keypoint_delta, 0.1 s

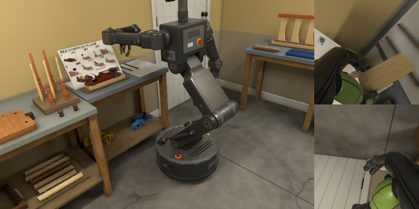R 303 1009 1934, -11 -4 99, -20 98 2, 70, tips 15 5 124, 24 89 125, 6 90 126, -10 40 66, -22 39 60. L -288 528 1842, -21 96 -19, 71 1 -71, 37, tips 15 -21 124, 23 -73 125, 7 -73 125, -10 -43 56, -22 -42 51. Base. Camera 1443, -3 48 88, 100 7 0

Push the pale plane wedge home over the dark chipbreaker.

R500500500498505500500496500t500500500i500500500m500500500r500500500l500500500 L476493454475492494495492472t502472492i499514497m500513496r500500500l501501501
